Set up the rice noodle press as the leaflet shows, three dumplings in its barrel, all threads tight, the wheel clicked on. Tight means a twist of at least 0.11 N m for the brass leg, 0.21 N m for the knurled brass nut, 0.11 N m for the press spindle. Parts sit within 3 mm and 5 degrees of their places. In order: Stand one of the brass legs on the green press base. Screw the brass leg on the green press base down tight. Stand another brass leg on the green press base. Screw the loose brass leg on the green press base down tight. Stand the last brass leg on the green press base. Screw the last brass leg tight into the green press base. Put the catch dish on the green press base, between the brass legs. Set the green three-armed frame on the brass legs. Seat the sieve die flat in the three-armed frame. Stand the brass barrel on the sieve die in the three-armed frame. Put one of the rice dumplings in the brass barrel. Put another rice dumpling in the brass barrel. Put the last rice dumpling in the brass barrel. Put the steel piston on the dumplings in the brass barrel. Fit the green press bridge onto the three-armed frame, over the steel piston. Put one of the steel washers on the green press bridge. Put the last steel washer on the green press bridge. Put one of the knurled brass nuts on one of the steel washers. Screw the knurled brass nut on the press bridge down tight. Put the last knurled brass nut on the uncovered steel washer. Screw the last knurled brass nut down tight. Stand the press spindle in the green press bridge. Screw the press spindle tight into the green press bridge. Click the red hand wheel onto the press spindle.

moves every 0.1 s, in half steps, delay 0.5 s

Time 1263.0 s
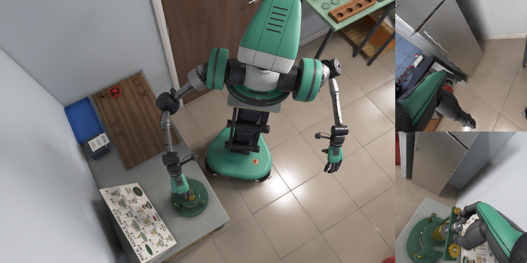C566 R465828319499600501551501414033t514522624i524570625m506571625r490541562l478540556e444799418 L655871361500600500502500600096t515512623i521399626m504394626r487393622l472396602e655805468

Rt500506500i500495500m500495500
R501500503502498501500t500505499i500498499m500498499r499500500
R498500504502508501500t501508498i499497499m500498499r500500497l500500498
R497500501500540500500t501510497i499496499m500497498
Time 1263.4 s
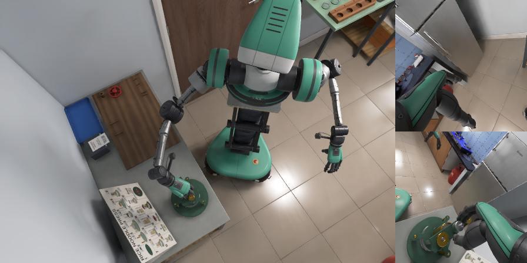C566 R465829318500600500598500479033t515523624i524570625m506570625r490540564l478539558e452793401 L654871361500600500502500600096t515512623i521399626m504394626r487393622l472396602e655805468

R498500499500580500500r500500497l501500497
R497500501500602500500t501511497i499493498m500494498r500500497l501501497
R499500502498608499500
R500500500497608501500r500500497l500500498
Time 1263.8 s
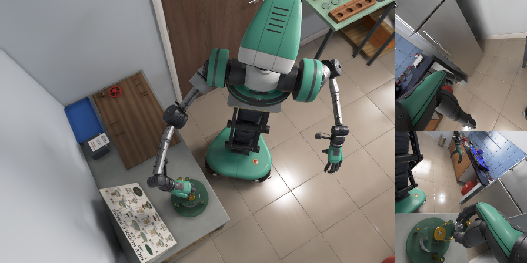C566 R465828318500600500599500490023t515528624i524566625m506566625r490540565l479539559e454791398 L655871361500600500502500600096t515512623i521399626m504394626r487393622l472396602e655805468

R500500500497608501500r500500497l500500498
R500500500498608499500l500500498
R501500498498608499500r500501497l500501498
R501500498500608500500
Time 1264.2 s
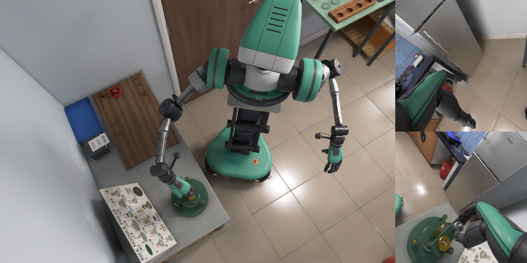C566 R465829319500600501570501429021t515530623i524566625m506566624r490540561l479540555e445799414 L655871361500600500502500600096t515512623i521399626m504394626r487393622l472396602e655805468

R501500498500608500500
R499500497499608502500t502511497r499501499l500501499
R499500497501608503500t502510498i499494499e555514430
R499498497501576503500t501505499i500498499m500498499
